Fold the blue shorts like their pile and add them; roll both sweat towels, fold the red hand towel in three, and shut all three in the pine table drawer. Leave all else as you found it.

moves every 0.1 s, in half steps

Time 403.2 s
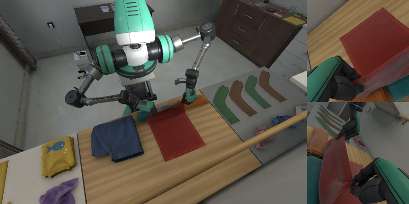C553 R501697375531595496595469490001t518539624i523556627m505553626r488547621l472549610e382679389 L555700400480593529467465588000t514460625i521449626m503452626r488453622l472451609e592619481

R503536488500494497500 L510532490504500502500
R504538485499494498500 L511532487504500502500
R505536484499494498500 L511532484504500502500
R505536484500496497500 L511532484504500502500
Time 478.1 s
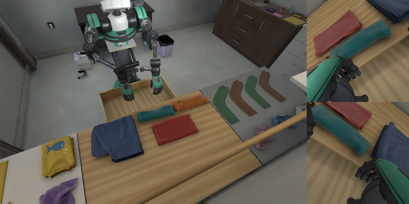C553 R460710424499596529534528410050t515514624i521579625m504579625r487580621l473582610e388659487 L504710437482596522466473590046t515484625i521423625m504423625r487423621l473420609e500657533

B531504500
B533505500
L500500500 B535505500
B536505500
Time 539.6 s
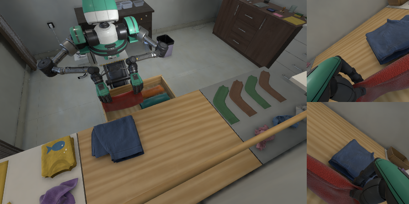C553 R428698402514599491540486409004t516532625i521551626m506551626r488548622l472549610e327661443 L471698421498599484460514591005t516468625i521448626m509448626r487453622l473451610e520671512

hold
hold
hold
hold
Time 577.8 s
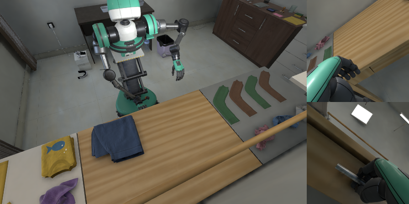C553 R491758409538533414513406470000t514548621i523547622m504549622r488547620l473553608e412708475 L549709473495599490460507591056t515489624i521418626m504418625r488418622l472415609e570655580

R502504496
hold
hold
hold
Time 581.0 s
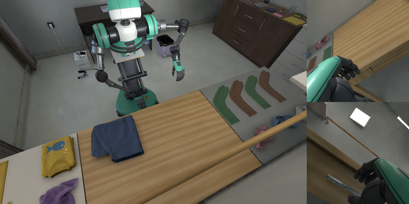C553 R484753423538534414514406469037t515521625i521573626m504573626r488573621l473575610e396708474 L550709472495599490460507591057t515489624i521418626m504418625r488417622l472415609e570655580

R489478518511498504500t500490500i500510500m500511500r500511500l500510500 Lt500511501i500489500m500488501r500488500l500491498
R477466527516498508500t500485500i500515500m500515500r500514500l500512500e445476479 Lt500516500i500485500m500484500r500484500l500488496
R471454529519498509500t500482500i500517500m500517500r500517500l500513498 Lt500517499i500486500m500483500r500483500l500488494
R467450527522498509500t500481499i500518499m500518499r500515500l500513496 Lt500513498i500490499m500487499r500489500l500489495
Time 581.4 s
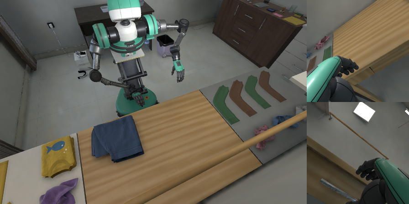C553 R479745429537547420519412457072t515503625i521591626m504591626r488590622l473591609e385704470 L550709472495599490460507591093t515508624i521400626m503399626r488398622l473403606e570655580

R468448521524498509500t500482498i500514499m500518499r500519500l500511496 Li500492498r500492499l499491496
R468448514524498509500t500487498i500509499m500513499l499512494 Ll499494497
R466448510526498511500r500509500l499507496 Li500497499
R462448506527498510500i500504499l499506497 Lr500499500
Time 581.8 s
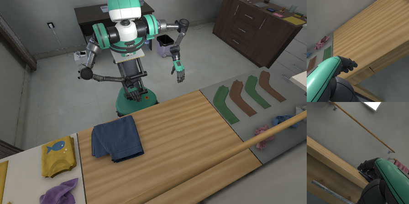C553 R472735432534564431527423442096t515488623i521603625m504606625r488607622l473601604e371696468 L550709472495599490460507591096t515512623i521394624m503394625r488393621l472396602e570655580

R460446502527498510500e443444487
R459446498527498510500
R458450496528498511500
R460454492528498511500
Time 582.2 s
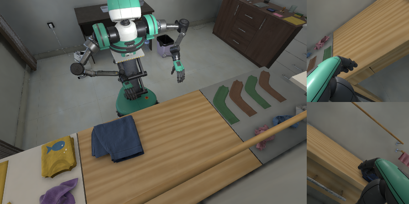C553 R463725432529579446533439428096t515487623i521605624m504606625r487607622l472604602e359684466 L550709472495599490460507591096t515512623i521394624m503394625r488393621l472396602e570655580

R460456490528500511500
R463460487527500510500
R466462488527498510500
R465464486528498511500
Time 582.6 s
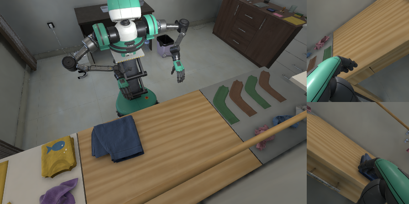C553 R455717431523590464537457418096t515487623i521605624m504606625r487607622l472604602e350672467 L550709472495599490460507591096t515512623i521394624m503394625r488393621l472396602e570655580

R465466486528500511500
R467470485528500511500
R467472485527500510500
R469476485524500509500
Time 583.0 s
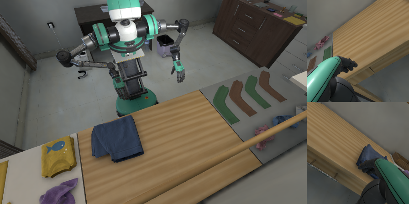C553 R447711428516597483540478411096t515487623i521605624m504606625r487607622l472604602e345662469 L550709472495599490460507591096t515512623i521394624m503394625r488393621l472396602e570655580

R473480487523500508500
R480486490518500507500
R487490492511500504500
R492496496507500502500
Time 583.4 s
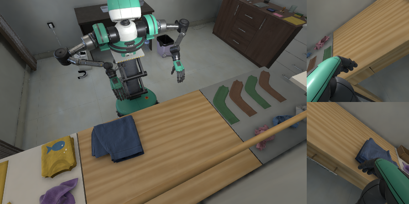C553 R443709427512599494541489409096t515487623i521605624m504606625r487607622l472604602e343658470 L550709472495599490460507591096t515512623i521394624m503394625r488393621l472396602e570655580

hold
hold
hold
hold
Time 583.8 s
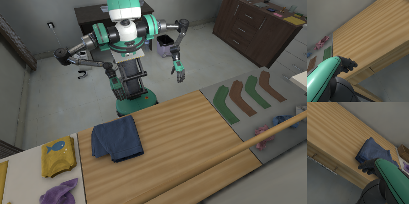C553 R443708427512599494541490409096t515487623i521605624m504606625r487607622l472604602e343658470 L550709472495599490460507591096t515512623i521394624m503394625r488393621l472396602e570655580

hold
L498500501
hold
hold
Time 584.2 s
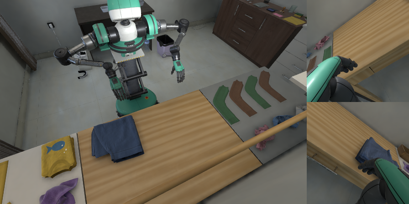C553 R443709427512599494541490409096t515487623i521605624m504606625r487607622l472604602e343658470 L550709472495599490460507591096t515512623i521394624m503394625r488393621l472396602e570655580

hold
hold
hold
hold
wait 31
done
